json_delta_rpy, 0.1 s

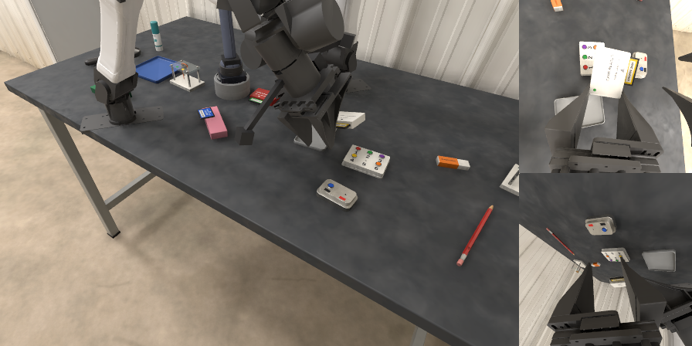R 418 67 114, 15 57 -81, -83 -37 -41, 49. L 322 139 97, 57 28 -77, 50 -86 6, 49. Camera 804 -150 442, -70 20 -68, 27 96 0

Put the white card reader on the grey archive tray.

{"right": {"position": {"x": 14.8, "y": -16.0, "z": 0.3}, "rotation": {"roll": 0.1, "pitch": 0.0, "yaw": -2.2}, "grip": 0.73}, "left": {"position": {"x": -0.1, "y": 1.2, "z": -2.0}, "rotation": {"roll": -2.1, "pitch": 0.5, "yaw": 3.4}, "grip": 0.52}}
